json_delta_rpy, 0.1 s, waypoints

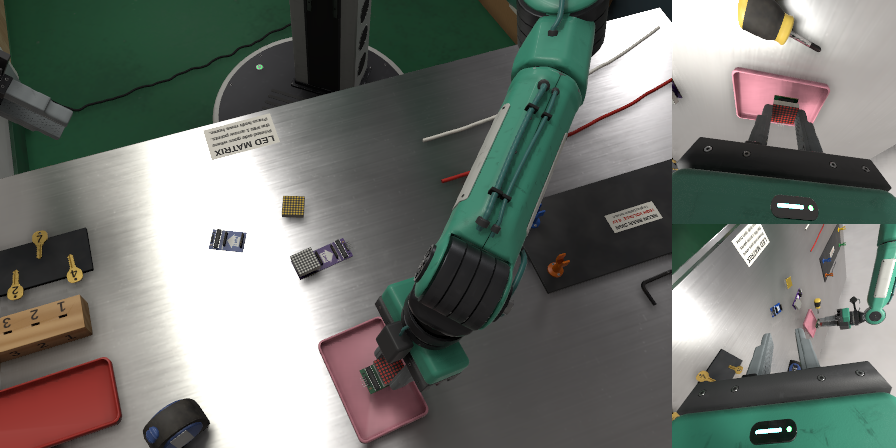R 694 -56 186, -14 80 -58, -10 57 81, 30. L 803 426 60, 19 -19 -96, 71 70 0, 31. Camera 1023 431 811, -44 -16 -88, -35 94 0

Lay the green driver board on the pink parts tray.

{"right": {"position": {"x": -0.1, "y": 0.0, "z": -0.1}, "rotation": {"roll": 0.1, "pitch": 0.3, "yaw": 0.1}}, "left": {"position": {"x": 0.7, "y": 0.2, "z": 0.0}, "rotation": {"roll": -0.1, "pitch": 0.0, "yaw": -0.1}, "grip": 0.00}}
